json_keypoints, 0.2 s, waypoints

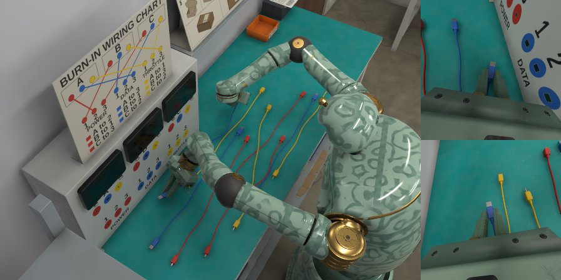R 559 -399 67, -9 -66 -75, -99 14 0, 14. L 676 92 41, 39 55 -74, 81 -59 0, 14. Base. Camera 279 825 1369, 20 -59 -78, -95 -32 0
{"right": {"points": [569.6, -319.4, 156.1, 575.3, -401.0, 66.6, 541.9, -396.4, 66.6]}, "left": {"points": [628.7, 26.0, 130.0, 689.3, 81.7, 41.1, 662.0, 101.4, 41.2]}, "base": [0.0, 0.0, 0.000]}

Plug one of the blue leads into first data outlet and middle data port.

{"right": {"points": [543.5, -224.4, 256.0, 577.7, -297.5, 166.6, 558.5, -303.8, 166.7]}, "left": {"points": [600.0, 69.6, 155.2, 674.3, 101.9, 66.1, 664.3, 119.2, 66.2]}, "base": [-0.2, -0.2, 0.000]}
